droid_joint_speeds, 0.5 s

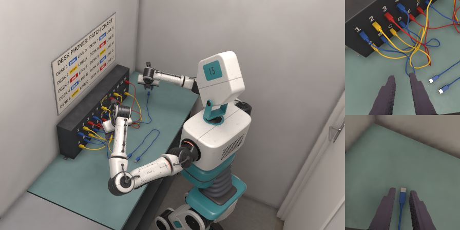R joints 84 9 -77 49 42 -94 86, 698 -207 59, 37 -43 -82, -77 -64 0, 28. L joints 139 83 -105 123 102 -94 30, 396 347 214, 40 -9 -91, -20 -98 0, 28. Torso joints 304. Camera -560 1135 1472, 46 -59 -66, -72 -68 12

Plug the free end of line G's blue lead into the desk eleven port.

[-0.04, -0.01, 0.00, -0.03, -0.02, 0.04, 0.00, 0.78, 0.00, 0.00, 0.00, 0.00, 0.00, 0.00, 0.00, 0.78, 0.000]
